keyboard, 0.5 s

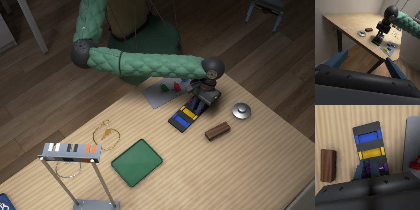R 106 1186 735, -26 93 -25, -73 -1 69, 15. L 392 1067 1073, -41 38 -83, -91 -15 38, 110. Camera 1963, -3 84 54, 100 4 0

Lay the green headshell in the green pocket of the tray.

R> a50 r27 w34 i1 e4
